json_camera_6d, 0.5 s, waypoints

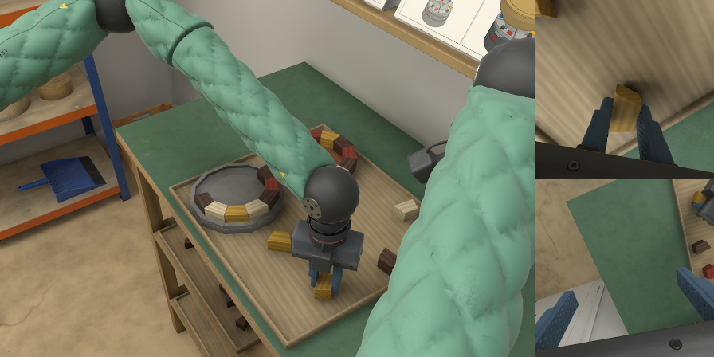R 239 74 644, 3 75 66, -42 -59 70, 110. L 101 181 983, 3 75 66, 95 19 -26, 27. Camera 823, -4 -75 -66
{"right": {"position": [0.239, 0.074, 0.644], "rotation": [-0.908, 0.297, -0.294, -0.417, -0.585, 0.696], "gripper": 0.110}, "left": {"position": [0.101, 0.181, 0.983], "rotation": [0.322, -0.630, 0.707, 0.946, 0.188, -0.263], "gripper": 0.027}}

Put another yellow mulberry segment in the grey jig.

{"right": {"position": [0.239, 0.074, 0.644], "rotation": [-0.908, 0.297, -0.295, -0.417, -0.585, 0.695], "gripper": 0.110}, "left": {"position": [0.075, 0.109, 0.996], "rotation": [0.562, -0.556, 0.612, 0.827, 0.348, -0.442], "gripper": 0.000}}
